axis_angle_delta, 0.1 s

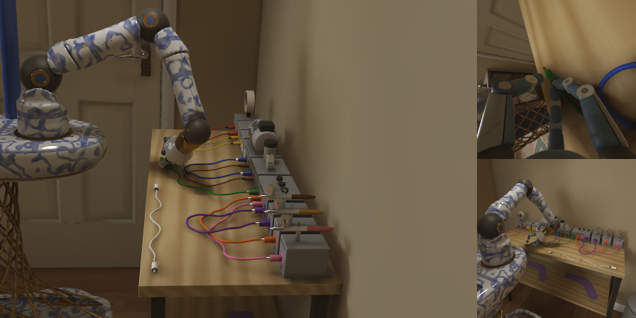R 423 88 14, -33 70 -63, 24 -59 -77, 15, tips 0 -32 146, 8 1 147, -7 2 147. Base. Camera 421 -1585 660, 13 93 -35, 99 -11 6

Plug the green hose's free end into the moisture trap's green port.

position: 0.0 0.0 0.0; gripper: 2.4; index: -2.3 0.4 -1.2; middle: 2.0 0.2 -1.1
base: 0.0 0.0 0.0
